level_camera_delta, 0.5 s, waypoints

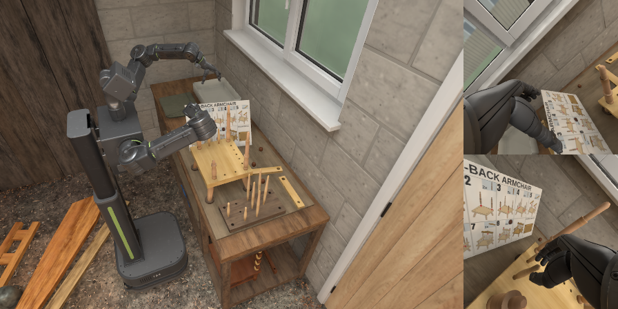R -115 961 1230, 0 100 -1, 84 0 54, 21, tips 13 22 105, 18 56 106, 3 56 105, -11 57 102, -23 58 92. L -101 748 1409, 0 100 0, -92 0 -39, 81, tips 13 10 103, 18 -89 104, 3 -90 105, -11 -90 102, -24 -88 86. Base. Camera 1243, 1 68 73, 100 -2 0

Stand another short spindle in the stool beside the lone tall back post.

R540490420500515500501t500500500i500501499m500500500r500500500l500500500 L500500500500500500500 B500500500
